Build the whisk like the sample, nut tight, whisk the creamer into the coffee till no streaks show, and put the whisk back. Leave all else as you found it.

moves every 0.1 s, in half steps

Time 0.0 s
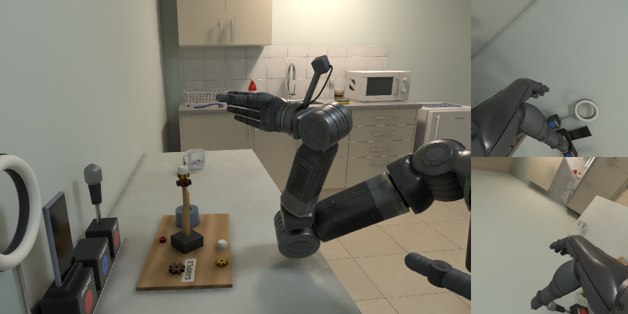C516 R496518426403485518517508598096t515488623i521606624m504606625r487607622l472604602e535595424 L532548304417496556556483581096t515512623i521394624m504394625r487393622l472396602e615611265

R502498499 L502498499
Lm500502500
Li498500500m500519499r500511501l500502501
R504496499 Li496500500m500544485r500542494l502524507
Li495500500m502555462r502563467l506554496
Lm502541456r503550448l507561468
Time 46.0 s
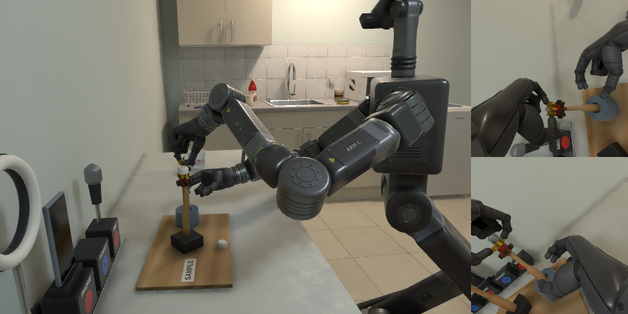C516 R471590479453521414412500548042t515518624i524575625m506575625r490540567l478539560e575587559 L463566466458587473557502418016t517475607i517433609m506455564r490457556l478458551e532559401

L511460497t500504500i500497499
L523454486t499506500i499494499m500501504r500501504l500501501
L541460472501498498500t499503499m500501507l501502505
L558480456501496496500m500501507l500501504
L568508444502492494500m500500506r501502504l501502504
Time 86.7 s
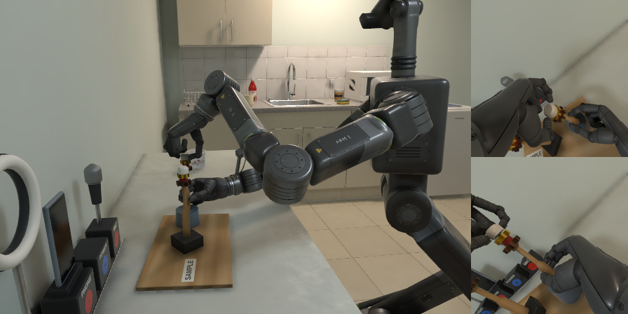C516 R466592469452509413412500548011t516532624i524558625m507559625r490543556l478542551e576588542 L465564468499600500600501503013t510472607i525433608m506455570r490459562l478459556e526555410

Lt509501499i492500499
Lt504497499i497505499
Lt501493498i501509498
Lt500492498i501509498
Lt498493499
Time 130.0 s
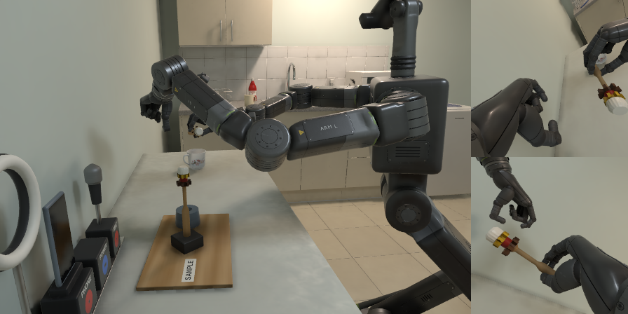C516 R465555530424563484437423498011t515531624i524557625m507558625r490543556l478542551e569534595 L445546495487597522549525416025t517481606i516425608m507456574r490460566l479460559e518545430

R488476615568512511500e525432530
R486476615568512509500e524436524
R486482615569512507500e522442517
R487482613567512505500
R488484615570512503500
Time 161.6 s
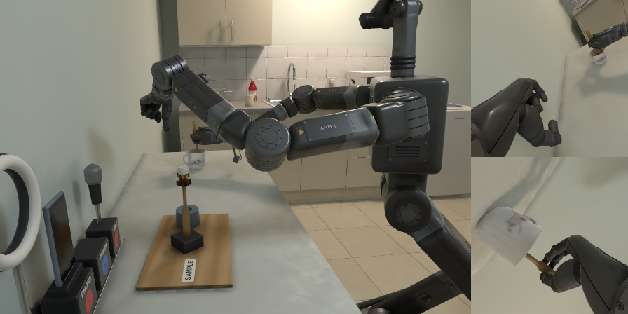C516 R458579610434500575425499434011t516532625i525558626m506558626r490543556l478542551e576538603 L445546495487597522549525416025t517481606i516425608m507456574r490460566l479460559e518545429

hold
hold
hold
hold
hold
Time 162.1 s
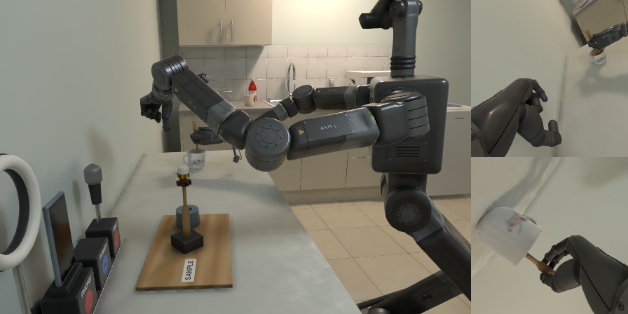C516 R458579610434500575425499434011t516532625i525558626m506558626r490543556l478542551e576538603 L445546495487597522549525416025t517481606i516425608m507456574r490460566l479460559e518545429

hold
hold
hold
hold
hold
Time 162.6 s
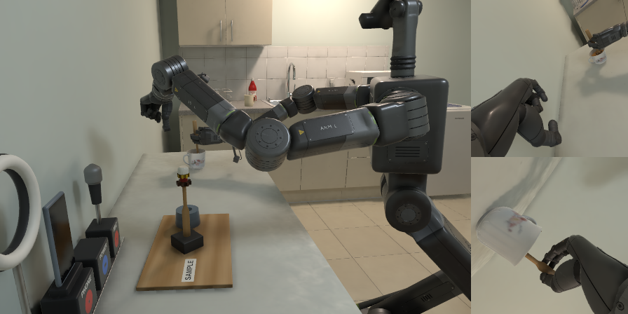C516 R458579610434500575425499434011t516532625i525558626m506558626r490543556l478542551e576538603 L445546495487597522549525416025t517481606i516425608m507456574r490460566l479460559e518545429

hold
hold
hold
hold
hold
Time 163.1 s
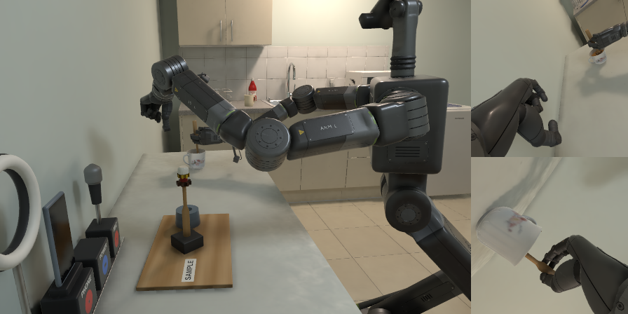C516 R458579610434500575425499434011t516532625i525558626m506558626r490543556l478542551e576538603 L445546495487597522549525416025t517481606i516425608m507456574r490460566l479460559e518545429

hold
hold
Ri497488495m499490495
hold
hold
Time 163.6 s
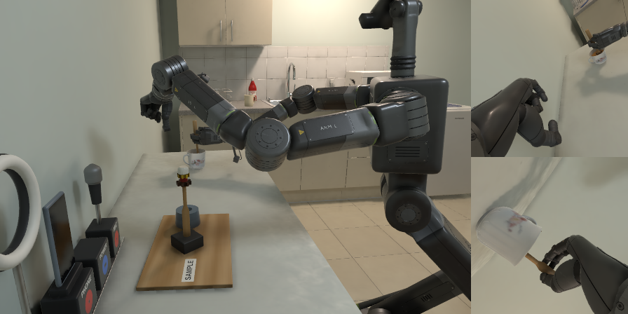C516 R458579610434500575425499434011t516531625i524558625m506558625r490543556l478542551e576538603 L445546495487597522549525416025t517481606i516425608m507456574r490460566l479460559e518545429

hold
hold
hold
hold
hold
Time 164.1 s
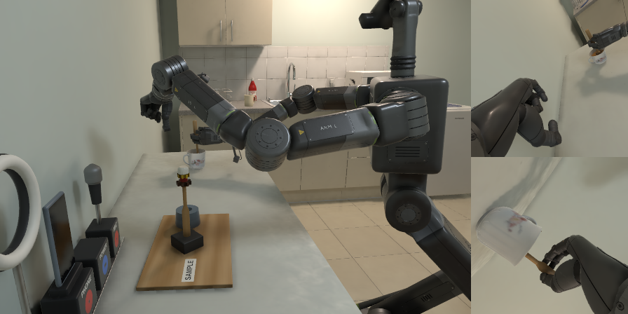C516 R458579610434500575425499434011t516531625i524558625m506558625r490543556l478542551e576538603 L445546495487597522549525416025t517481606i516425608m507456574r490460566l479460559e518545429

hold
hold
hold
hold
hold
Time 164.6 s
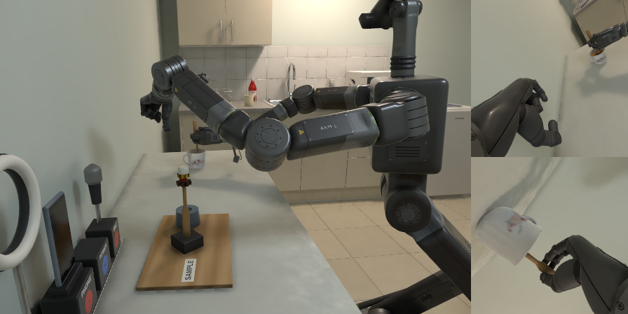C516 R458579610434500575425499434011t516531625i524558625m505558625r490543556l478542551e576538603 L445546495487597522549525416025t517481606i516425608m507456574r490460566l479460559e518545429

hold
hold
hold
hold
hold
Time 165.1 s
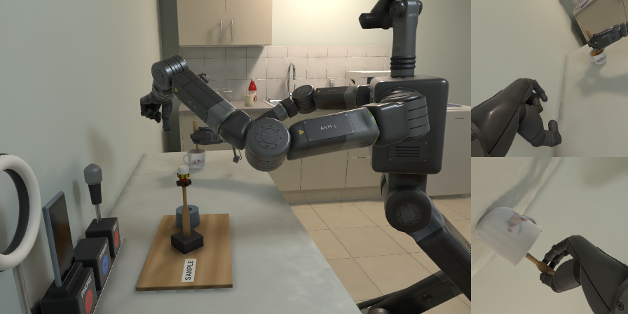C516 R458579610434500575425499434011t516531625i524558625m505558625r490543556l478542551e576538603 L445546495487597522549525416025t517481606i516425608m507456574r490460566l479460559e518545429

Rt501522492
hold
hold
hold
hold
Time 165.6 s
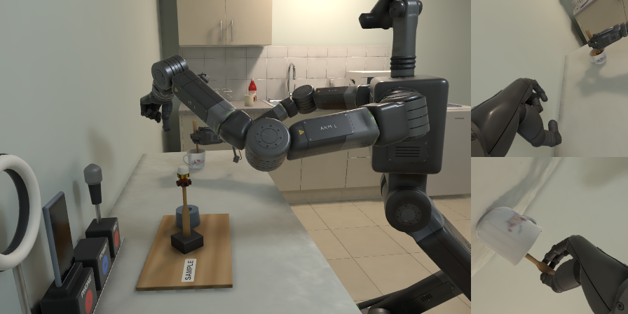C516 R458579610434500575425499434011t515531625i524558625m505558625r490543556l478542551e576538603 L445546495487597522549525416025t517481606i516425608m507456574r490460566l479460559e518545429

hold
hold
hold
hold
hold
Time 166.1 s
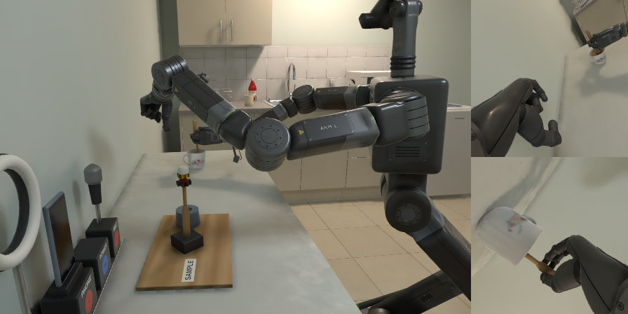C516 R458579610434500575425499434011t515531625i524558625m505558625r490543556l478542551e576538603 L445546495487597522549525416025t517481606i516425608m507456574r490460566l479460559e518545429

R502462501
R502428501e506452510
R502402501e507438510
R504406495498498499500e510442509
R504418478487496502500e509448505
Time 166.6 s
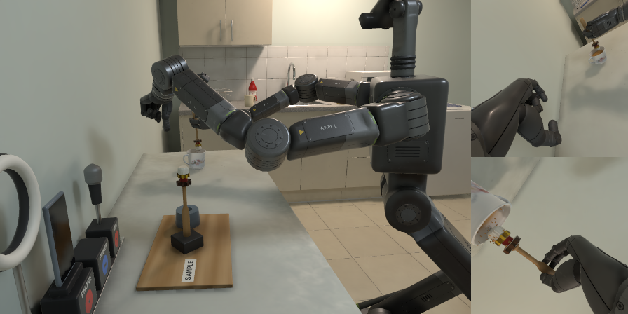C516 R458560610433501575425498433011t515531625i524558625m505558625r490543556l478542551e578527605 L445546495487597522549525416025t517481606i516425608m507456574r490460566l479460559e518545429

R507436454472494504500e509464505
R510448420450490507500e510482507
R515454394433486510500e507494506
R518464378424484510500e503502503
R518474376424486505500
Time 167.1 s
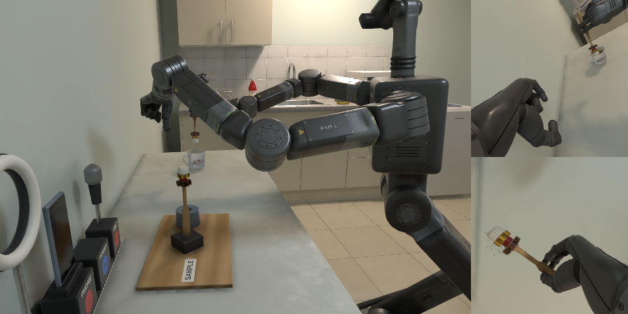C516 R460550584425532558434458438011t515531625i524557625m505558625r490543556l478542551e581522607 L445546495487597522549525416025t517481606i516425608m507456574r490460566l479460559e518545429

R518486376429486503500
R518494376431486501500e481534486
R520500379434488500500e478534481
R520502379436488498500e474540476
R520506379437488497500e473548471
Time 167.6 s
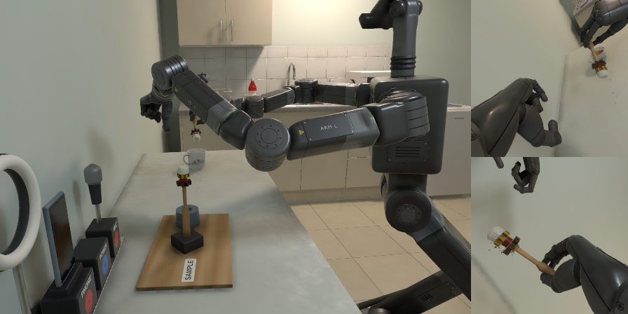C516 R464550550420557520440427467011t515531625i524557625m505558625r490543556l478542551e576530603 L445546495487597522549525416025t517481606i516425608m507456574r490460566l479460559e518545429

R520510379435488494500e472556467
R517512380433488494500e472560461
R513520381432488491500e472574453
R510522382428488490500e473578442
R507528381423486486500e477586435
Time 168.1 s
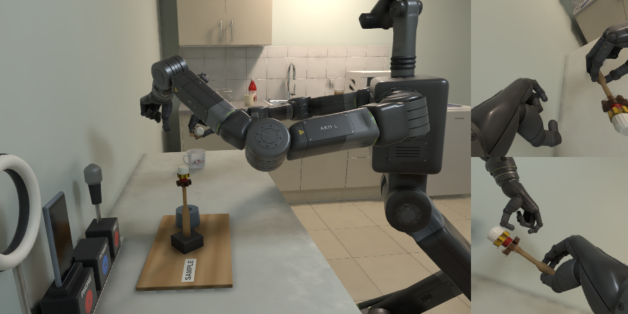C516 R467556517426561473435425509011t515531625i524557625m505558625r490543556l478542551e568546592 L445546495487597522549525416025t517481606i516425608m507456574r490460566l479460559e518545429

R504532385422486482500e483590427
R501540386421486480500e489596414
R497544387417488477500e497596401
R494550388416488472500e504590391
R494552390417488470500e503562395
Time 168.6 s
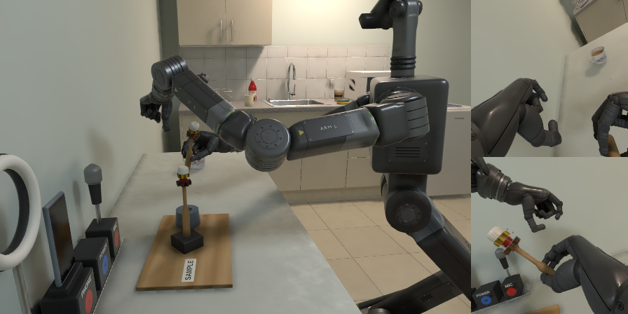C516 R466567484443536426419462545011t515531625i524557625m505558625r490543556l478542551e566570568 L445546495487597522549525416025t517481606i516425608m507456574r490460566l479460559e518545429

R494558396423488470500t503522492e501538402
R496558418439490474500e502524420
R498548448462494481500e504516443
R503528476480498490500e502506470
R504508493e499500487
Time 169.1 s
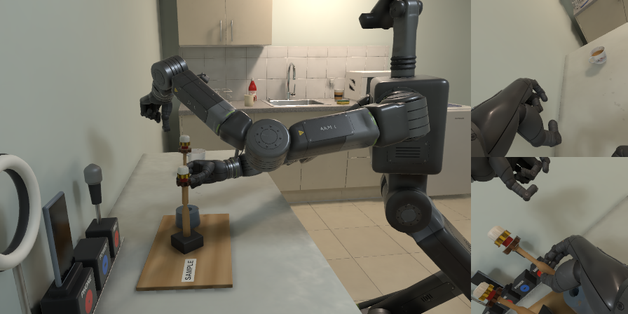C516 R465578468452512413413496548011t515531624i524557625m505558625r490543556l478542551e567577551 L445546495487597522549525416025t517481606i516425608m507456574r490460566l479460559e518545430

Re499498498
hold
hold
hold
hold
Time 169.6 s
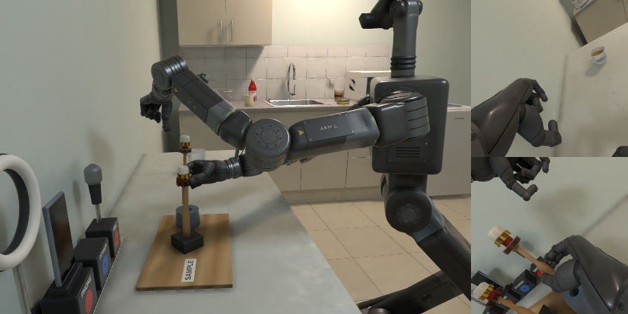C516 R465578468452512413413496548011t515531624i524557625m505558625r490543556l478542551e567577551 L445546495487597522549525416025t517481606i516425608m507456574r490460566l479460559e518545430

hold
hold
hold
hold
hold
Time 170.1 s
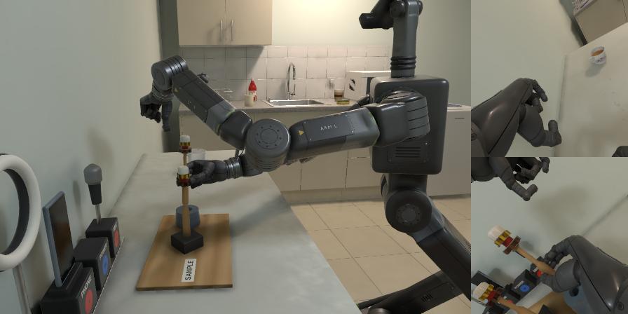C516 R465578468452512413413496548011t515531624i524557625m505558625r490543556l478542551e567577551 L445546495487597522549525416025t517481606i516425608m507456574r490460566l479460559e518545430

hold
hold
hold
R501506504499500498500
R500516506498500493500e497494503
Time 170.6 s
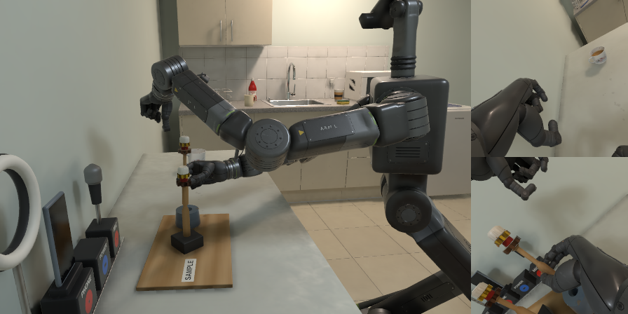C516 R465579468452512413413497548011t515531624i524557625m505558625r490543556l478542551e567577551 L445546495487597522549525416025t517481606i516425608m507456574r490460566l479460559e518545430

R500526506e497496503
R501530504e504506495
R504536501e511516484
R504534499e514520479
R504530501
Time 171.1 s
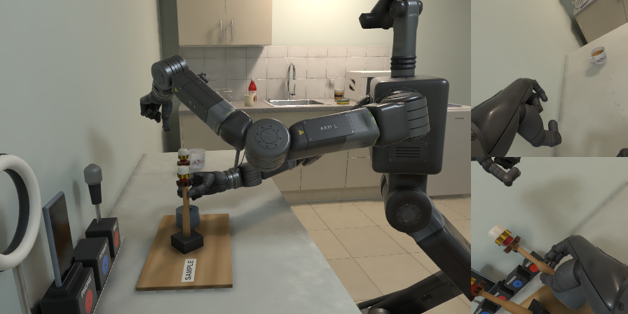C516 R465588469452513413412499548011t516531624i524558625m505558625r490543556l478542551e568580549 L445546495487597522549526416025t517481606i516425608m507456574r490460566l479460559e518545430

R502524501
R502514501
R501508502t503522492i497488495m500491496
R503500503
hold
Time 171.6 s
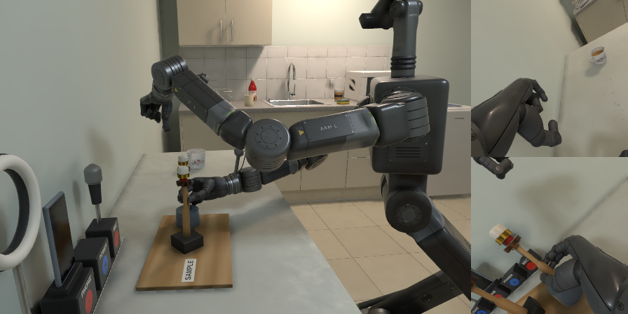C516 R465592469452513413412499548011t516531624i523558625m506558625r490543556l478542551e570582547 L445546495487597522549525416025t517481606i516425608m507456574r490460566l479460559e518545430

hold
hold
hold
hold
hold
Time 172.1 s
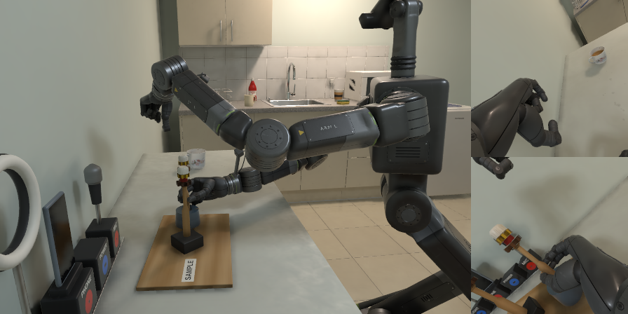C516 R465592469452513413413499548011t516532624i523558625m506558625r490543556l478542551e570582547 L445546495487597522549525416025t517481606i516425608m507456574r490460566l479460559e518545430

hold
Rt501511497i499494498m500496498
Rt501500500i500499500m500499500
Rt500499500i500501500m500501500
Rt500499500i500502500m500502500
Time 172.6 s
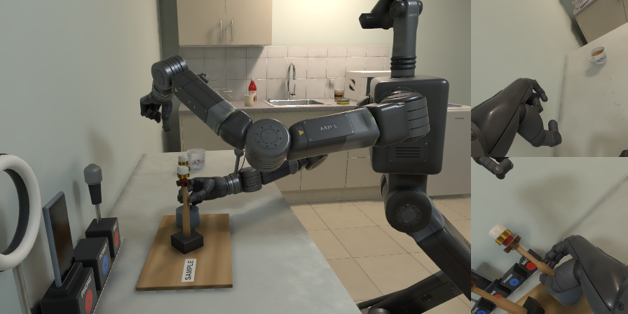C516 R465592469452513413413499548015t516529625i523559626m506559626r490543556l478542551e570582547 L445546495487597522549525416025t517481606i516425608m507456574r490460566l479460559e518545430

Rt500499500i500502500m500502500
Rt500498500i500503500m500503500
Rt500493500i500509500m500509500r500500503l500499503
Rt500488500i500514500m500514500r500499504
Rt499491500r500498507l501498506
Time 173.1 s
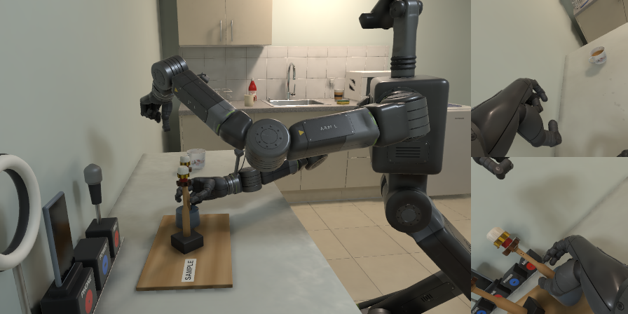C516 R465592469452513413412499548036t516520625i523571626m506571626r490542559l478541554e570582547 L445546495487597522549525416025t517481606i516425608m507456574r490460566l479460559e518545430

Rl500499503
Rt500499500r500501503l500500503
Rr500500502l500500502
Rr500500502
hold
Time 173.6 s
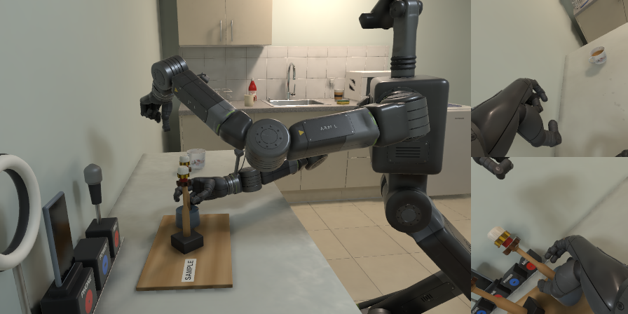C516 R465592469452513413412499548042t515518625i523575626m506575626r490541565l478540558e570582547 L445546495487597522549525416025t517481606i516425608m507456574r490460566l479460559e518545430

Rr500499501l501500501
Rr500499501
R503496503
R505496505l500499501
R510488515
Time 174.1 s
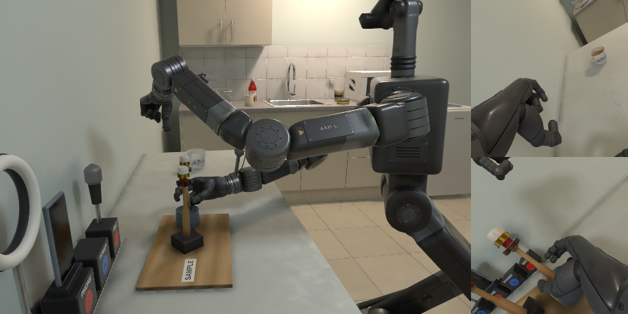C516 R465592469452513413413499548042t515518625i523575626m506575626r490540566l479539559e570582547 L445546495487597522549525416025t517481606i516425608m507456574r490460566l479460559e518545430

R518478532502498501500
R526462549505500497500
R531444559512500493500
R532428555520500489500
R528418547527498485500
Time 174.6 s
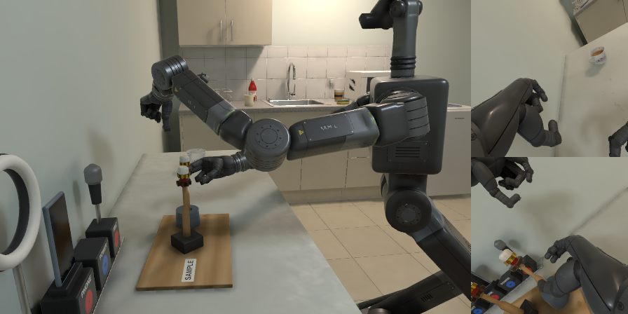C516 R472579482453525415413499549042t515518625i523575626m506575626r490540566l478539560e567572568 L445546495487597522549525416025t517481606i516425608m507456574r490460566l479460559e518545430

R523424536528498483500
R517436528525500484500
R514458516517500490500
R507476510
R503494503502498499500
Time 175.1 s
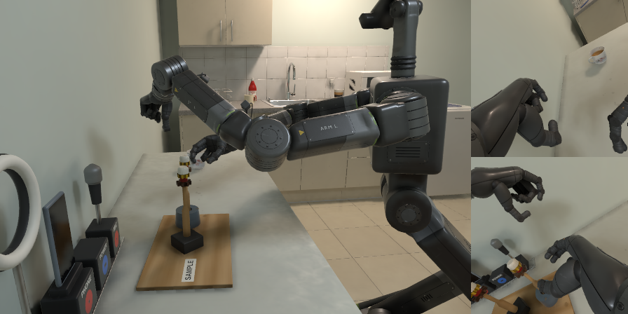C516 R475569487456542421412500548042t515518625i523575626m506575626r490540566l478539560e562551578 L445546495487597522549526416025t517481606i516425608m507456574r490460566l479460559e518545429

hold
R502496501500500500500
hold
hold
hold
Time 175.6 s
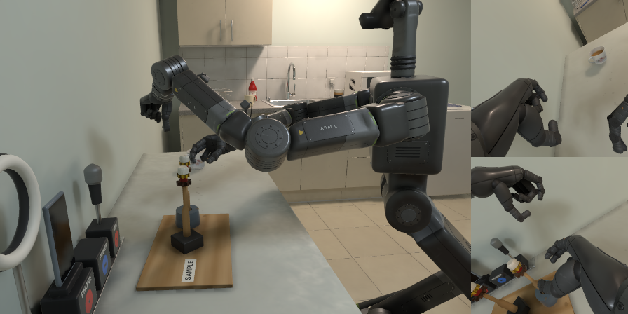C516 R475569487456542421412500548042t515518625i523575626m506575626r490540566l478539560e562551578 L445546495487597522549525416025t517481606i516425608m507456574r490460566l479460559e518545429

hold
hold
hold
hold
hold
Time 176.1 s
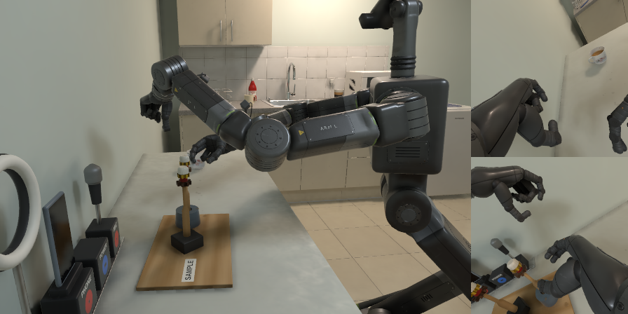C516 R475568487456542421412500548042t515518625i523575626m506575626r490540566l478539560e562551578 L445546495487597522549525416025t517481606i516425608m507456574r490460566l479460559e518545429

hold
hold
hold
hold
hold
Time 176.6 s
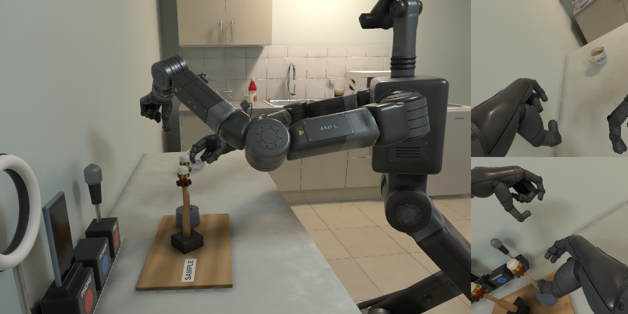C516 R475569487456542421412500548042t515518625i523575626m506575626r490540566l478539560e562551578 L445546495487597522549525416025t517481606i516425608m507456574r490460566l479460559e518545429

done
